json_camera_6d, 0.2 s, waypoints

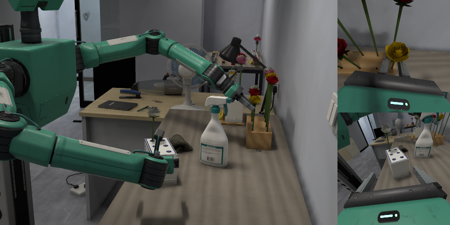R -41 143 1238, 1 -4 100, 100 0 -1, 110. L 347 -24 1677, 76 65 -6, -30 27 -91, 26. Base. Camera 630, 1 -96 -29
{"right": {"position": [-0.041, 0.143, 1.238], "rotation": [-0.002, -0.999, -0.038, 1.000, -0.002, -0.007], "gripper": 0.110}, "left": {"position": [0.347, -0.024, 1.677], "rotation": [0.575, -0.713, -0.400, -0.304, 0.268, -0.914], "gripper": 0.026}, "base": [0.000, 0.000, 0.000]}

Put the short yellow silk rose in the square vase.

{"right": {"position": [-0.041, 0.144, 1.238], "rotation": [-0.002, -0.999, -0.038, 1.000, -0.002, -0.007], "gripper": 0.110}, "left": {"position": [0.360, -0.013, 1.675], "rotation": [0.574, -0.716, -0.399, -0.303, 0.267, -0.915], "gripper": 0.026}, "base": [0.000, 0.000, 0.000]}
